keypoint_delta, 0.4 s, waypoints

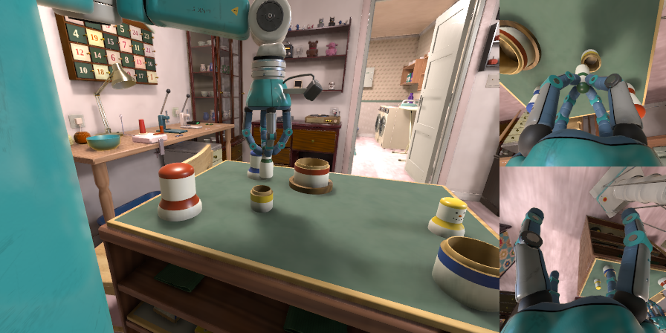R 357 -39 -127, 0 100 0, -58 0 81, 126, tips 0 -73 123, 72 0 123, 0 72 123, -72 0 123. L 33 97 426, 0 100 0, 10 0 -100, 14, tips 0 14 122, 13 0 123, 0 -13 123, -14 0 123. Base. Head 54 17. Camera 1201, 0 30 95, 100 0 0

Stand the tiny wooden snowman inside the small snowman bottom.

R500500500 L493509480498500513501500486t500488494i481500489m500519489r520500489 B500500500 E499500
